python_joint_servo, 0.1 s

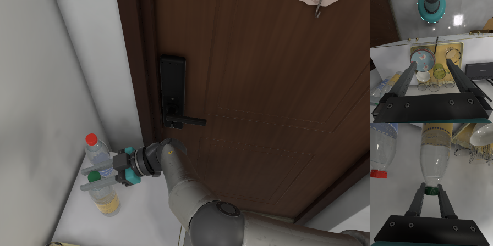R joints 107 -6 131 86 141 73 58, 620 -304 243, 88 28 -37, -30 95 0, 30. L joints 102 11 -83 85 101 -100 75, 400 -40 299, 0 0 -100, 0 100 0, 80. Torso joints 395. Camera 347 -46 949, 8 -55 -83, -99 -17 2
right.servo_j([1.860, -0.097, 2.285, 1.500, 2.467, 1.269, 1.005])
right.gripper.move(0.030)
left.servo_j([1.778, 0.194, -1.452, 1.476, 1.760, -1.745, 1.312])
left.gripper.move(0.080)
torso.move(0.395)

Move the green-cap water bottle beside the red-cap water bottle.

right.servo_j([1.799, -0.073, 2.295, 1.300, 2.483, 1.113, 1.091])
right.gripper.move(0.024)
left.servo_j([1.778, 0.195, -1.451, 1.479, 1.761, -1.745, 1.314])
